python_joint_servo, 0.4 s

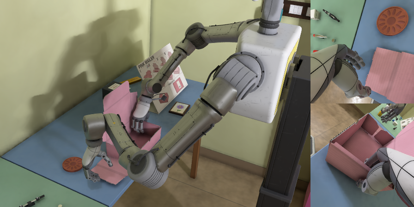R joints 67 35 -106 82 104 -22 -47, 588 -100 24, 4 -10 -99, -2 99 -10, 3, tips 17 41 132, 23 60 133, 6 60 132, -11 60 130. L joints 24 38 -37 94 42 -96 91, 547 299 73, -40 -40 -82, -45 -69 56, 56, tips 13 -15 134, 25 -87 135, 7 -87 135, -11 -88 132. Torso joints 900. Base. Camera -143 1184 1051, 39 -77 -51, -88 -48 3
right.servo_j([1.177, 0.611, -1.852, 1.440, 1.814, -0.381, -0.815])
right.gripper.move(0.003)
right.move_thumb(0.017, 0.041, 0.132)
right.move_index(0.023, 0.060, 0.133)
right.move_middle(0.006, 0.060, 0.132)
right.move_ring(-0.011, 0.060, 0.130)
left.servo_j([0.424, 0.667, -0.641, 1.640, 0.738, -1.681, 1.581])
left.gripper.move(0.056)
left.move_thumb(0.013, -0.015, 0.134)
left.move_index(0.025, -0.087, 0.135)
left.move_middle(0.007, -0.087, 0.135)
left.move_ring(-0.011, -0.088, 0.132)
torso.move(0.900)
base.move(0.000, 0.000, 0.000)

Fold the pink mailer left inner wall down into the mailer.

right.servo_j([1.153, 0.595, -1.838, 1.403, 1.826, -0.393, -0.845])
right.gripper.move(0.000)
right.move_thumb(0.020, 0.071, 0.117)
right.move_index(0.022, 0.046, 0.127)
right.move_middle(0.006, 0.055, 0.130)
right.move_ring(-0.011, 0.058, 0.129)
left.servo_j([0.427, 0.663, -0.670, 1.611, 0.734, -1.645, 1.586])
torso.move(0.899)
